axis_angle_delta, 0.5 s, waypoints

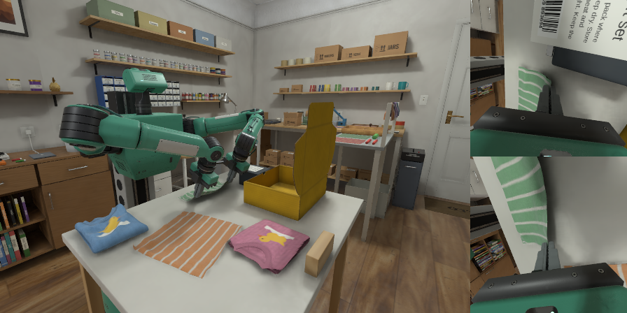R 473 -47 43, -40 -1 -91, 91 0 -40, 2. L 468 161 41, -42 0 -91, 91 -1 -42, 2. Base. Camera 1094 -590 401, -60 76 -25, 78 62 0

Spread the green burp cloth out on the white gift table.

right position: 1.8 0.0 -1.4; rotation: 0.06 1.00 -0.01 4.3; gripper: 0.1
left position: 1.8 0.0 -1.4; rotation: 0.01 1.00 0.06 4.0; gripper: 0.1
base: 0.0 0.0 0.0
